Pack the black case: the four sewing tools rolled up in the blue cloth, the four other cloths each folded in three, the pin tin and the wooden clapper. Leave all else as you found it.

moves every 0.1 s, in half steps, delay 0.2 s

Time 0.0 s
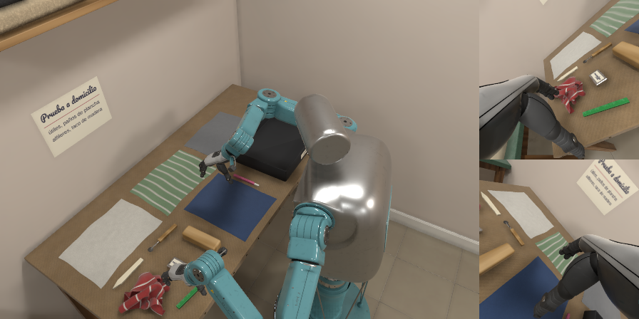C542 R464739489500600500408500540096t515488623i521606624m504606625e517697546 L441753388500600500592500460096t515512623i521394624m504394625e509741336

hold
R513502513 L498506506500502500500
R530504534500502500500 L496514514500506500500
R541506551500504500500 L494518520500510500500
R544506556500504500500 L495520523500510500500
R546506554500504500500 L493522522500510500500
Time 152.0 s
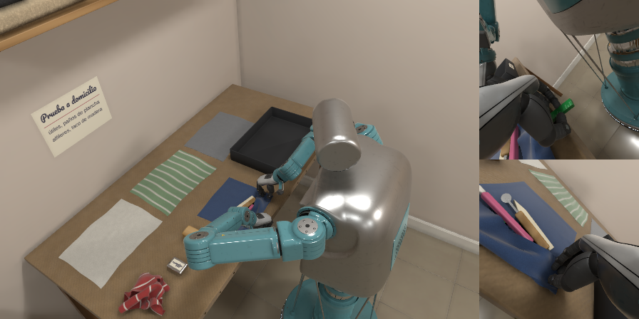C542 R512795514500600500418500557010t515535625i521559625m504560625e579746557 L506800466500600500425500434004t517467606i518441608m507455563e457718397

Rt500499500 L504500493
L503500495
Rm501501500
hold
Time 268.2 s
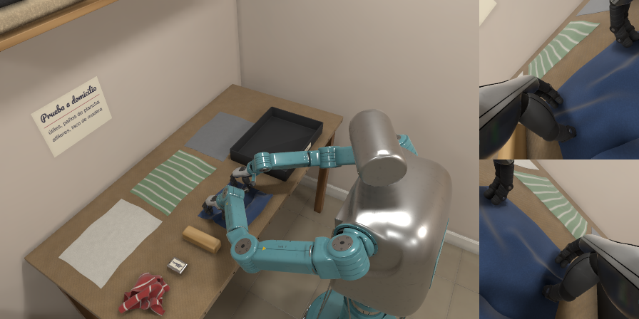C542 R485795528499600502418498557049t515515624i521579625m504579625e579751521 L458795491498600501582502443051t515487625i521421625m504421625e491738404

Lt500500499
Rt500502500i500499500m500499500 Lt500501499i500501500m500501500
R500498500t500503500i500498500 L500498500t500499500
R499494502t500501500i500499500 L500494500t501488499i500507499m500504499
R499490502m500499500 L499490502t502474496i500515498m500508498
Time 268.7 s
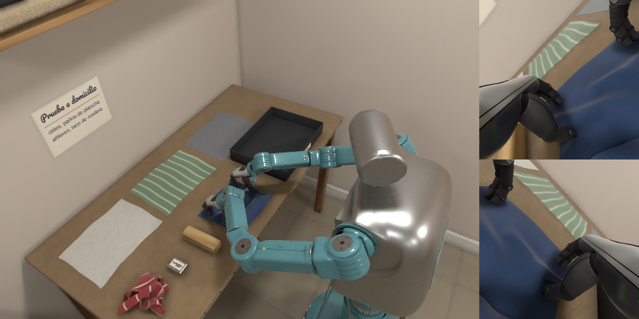C542 R485795528499600502418498557048t515516624i521579625m504579625e579751521 L458796491498600501582502443052t515488624i521421625m504421625e491739404

R500490500t500498500i500501500m500501500 L499490502t502467492i499520496m500511497
R497494501t500496500i500503500m500502500 L496492502t501481495i500512498m500507499
R492498504t500499500i500501500m500501500 L492496504t499502501i500499501m500501501
R487500508t500495500i500505500m500505500 L487500508502500501500t498524505i501483503m500491502
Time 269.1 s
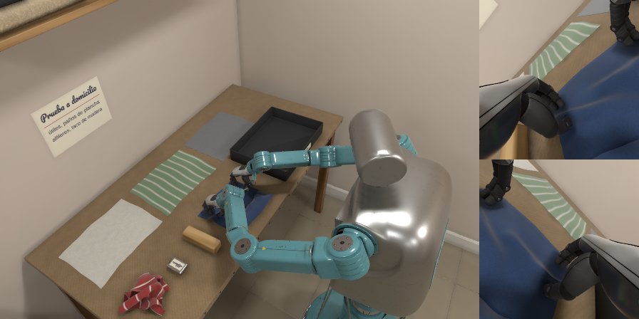C542 R485794528498600502418498557046t515516624i521578626m504578625e579751522 L458794491498600501582502443017t517465621i521436623m504429623e491738404

R485500512501500503500t500499500i500501500m500501500 L483500511t498521505i500484503m500492502
R485500512t500494500i500505500m500505500 L483500511t499515503i500490501m500495501
R489500509t500495500i500505500m500505500 L486500510502500501500t500512501i500492500m500493500
R492502504t500495500 L491502506t500513500i500489500m500490500
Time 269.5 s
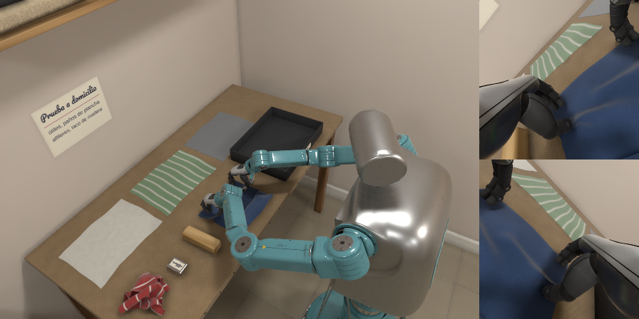C542 R483793530498600502418497557054t515513624i521581626m504582625e577749521 L456794493498600502582503443035t515476623i521427625m504425625e491737406

R497506501 L496504502m500491500
R500508500 L500508500
R502512501 L500512500
R500512500 L500512500
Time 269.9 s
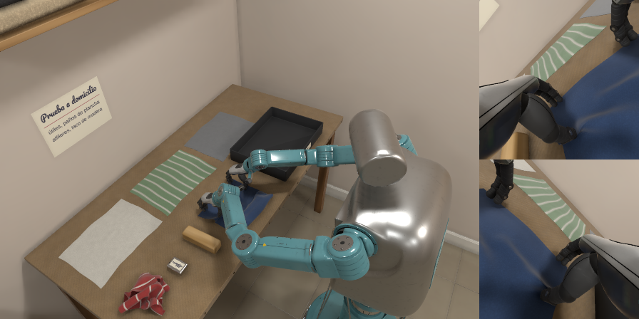C542 R481794531497600502418497557064t515508624i521586626m504586625e576749520 L454794494497600502582503443060t515490624i521415625m504415625e492737408

R500510500 L500510500
R500508500 L501510498
hold
Rt501500500
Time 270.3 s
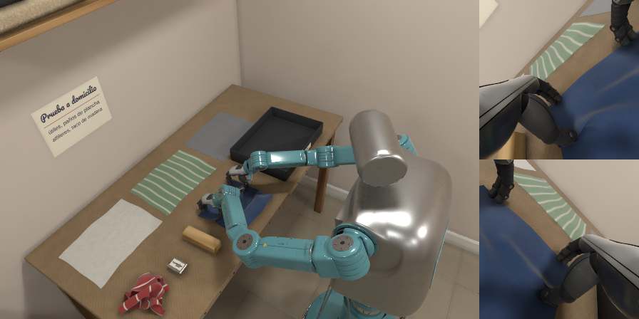C542 R481795531497600502418497557064t515507624i521586626m504586625e576749520 L454795494497600503582504443064t515492624i521414625m504414625e492738408

Lt501501501
Rt501502500m500499500 Lt501499501i500502500m500501500
Rt501504500i500499500 L500508500
R499508502t501501500i500500499 L499510502i500501500
Rt501503500i500499500m500499500 L496510502t501496500i500503500m500501500
R496508502501500503500t501514499i500492500m500495499 Lt501501500i500501500
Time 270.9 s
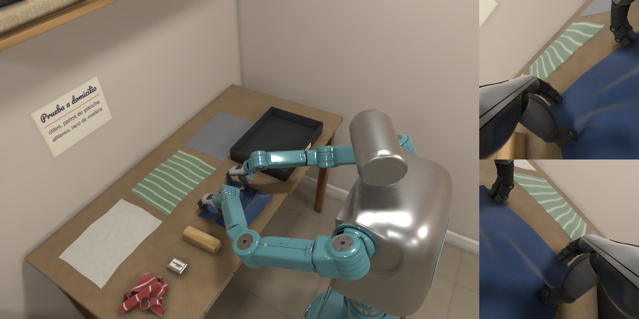C542 R481795531498600502418497557063t514508624i521586625m504586625e576749520 L454795494498600502582503443062t515492625i521415625m504414625e492738408

R495508504t501504500i500496500m500497500 L494510501501500503500t501496500i500502500m500503500
Rt501512500i500493500m500497500 Li500503500m500501500
R497508505t501501500i500499500m500500501 L494510501t502484499i500510499m500505499
R495508504t501507500i500497500m500498500 L494510501t501496500i500503500m500503500
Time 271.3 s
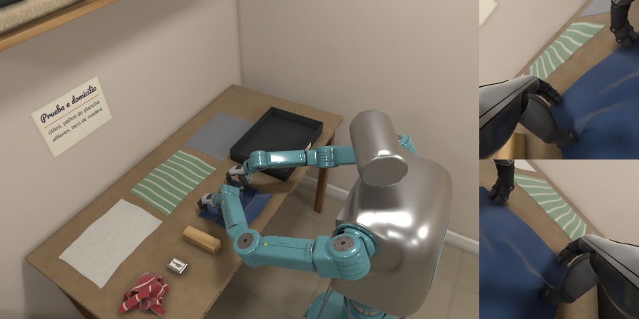C542 R481795531497600501418497557057t515509624i521581625m504582625e576749520 L453795495498600502582503443062t514494624i521417625m504416625e493738409

R494508506t500501500i500501500m500499500 L493510503t501494500i500502500
R495508504t501508500i500496500m500498499 L493510503t501499500
R495508504t501519499i500490499m500495499 L493510503t501496500i500501500m500501500
R495508504503500502500t501502500i500498500m500497500 Lt502482499i500509499m500505499
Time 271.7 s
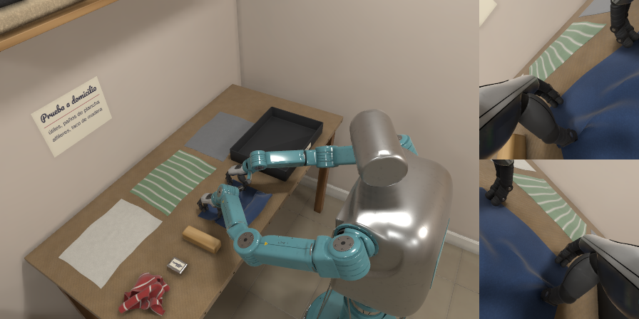C542 R480795532497600501418497557057t515508624i521578625m504581625e575748519 L453795495498600502582503443056t514492624i521422625m504419625e493738410

Rt501506500i500498500m500498500 L493510503502500504500t501498500i500501500m500503500
R497510505t500501500i500502500 Lt501490500i500503500m500502500
R497510505t500505500i500501500m500497500 L493510503t501499501i500498501m500500501
R497510505i500500501m500496500 L494510501t501494500i500501500m500501500
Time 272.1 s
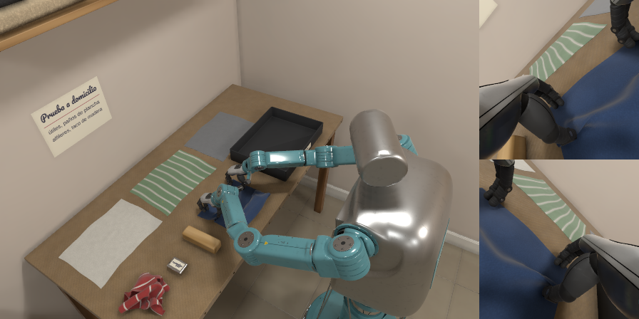C542 R479795532496600502418495557047t515513624i521573625m504577625e575748519 L452795495497600503582504443051t514491624i521427625m504423625e493738410

R495510504t500502500i500501500m500499500 L493510503t501483499i500508499m500504499
R494510506t501514499i500493499m500498500 Lt501498500i500502500m500503500
Rt501502500i500497500m500497500 L492510502502498504500m500504500
R496510507502500504500t501512499i500494499 L492510502t501487499i500505499m500503500
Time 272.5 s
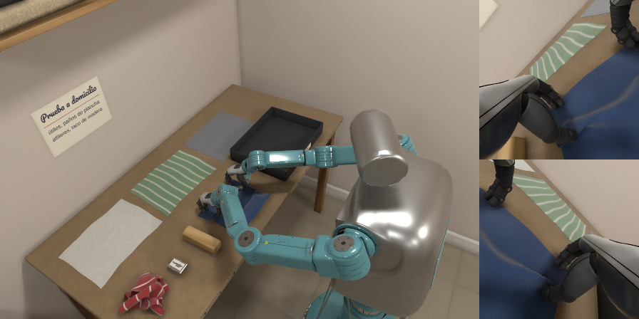C542 R479795532496600502418496557048t514511624i521574625m504575625e574748519 L452795496497600503582504443045t514488624i521431625m504425625e493737411

Rt500501500i500501500m500500501 L494512501t500498500i501500500m500500501
R497510505t501504500i500499500m499500500 L494512501t501495500i500500501m500501500
R496510507t501515499i500494499m500496499 L492512502t501485499i500506499m500505499
Rt500502500i500499500m500496500 L493512503t501494500i500502500m500504500
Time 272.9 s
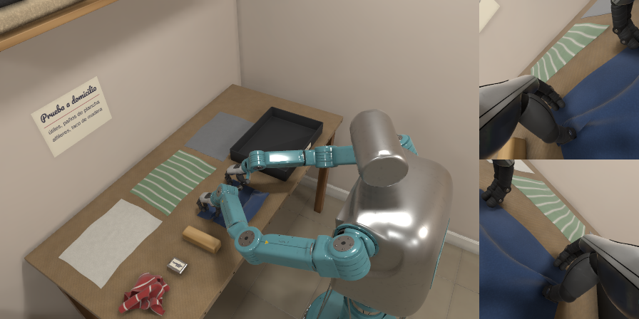C542 R478795533495600503418494556043t515513624i521569625m504572625e574748519 L451795496496600503582506443045t514489624i521432625m504427625e494738411

R497510505503500502500i500499500m500496500 L493512503502500504500t501493500i500502500m500501500
R494510506t501509499i500498500m500499500 L492512502t502484498i500507498m500503499
Rt500502500i500502501 L493512500t501497500i500501500m500503500
R497512505t501506500i500500501m500499500 L492512502t501487499i500504499m500503499
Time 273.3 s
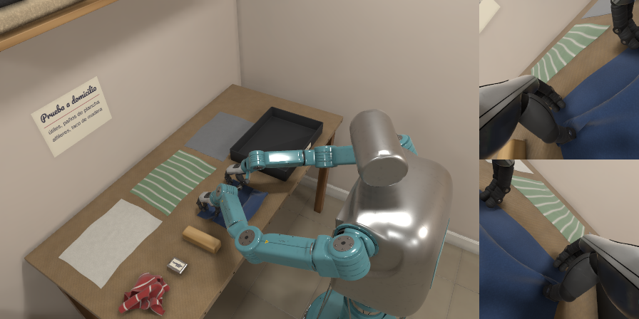C542 R478795533494600503418493556038t515514624i521567625m504568625e574748518 L451795497495600504582506443041t514489624i521434625m504431625e494737412

Rt501520497i500490498m500494499 L493512503502500504500t500499501i500496502m500499501
R498512503502500501500t500502500i500498500m500498500 Lt501492500i499500500m500501500
Rt501513498i500493498m500497499 L496512499t503476496i499510497m500506499
R498510503t500499501i500505501m500501501 Lt501495500i500501500m500499500
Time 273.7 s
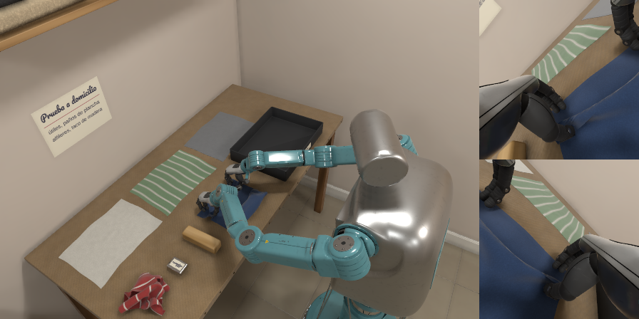C542 R477795533494600504418493556026t515522624i521561624m504565624e573747518 L450795497494600505582508443035t514485624i521437625m504433625e494737412

Ri500502501m500501501 Lt502483497i500508498m500504499
Rt502515497i500493498m500496499 Lt501494499i500499500m500501500
Rt500501500i500502500m500501500 Lt502480495i500508497m500507498
Rt501506499i500499500m500499500 Lt500502501i500495502m500498501
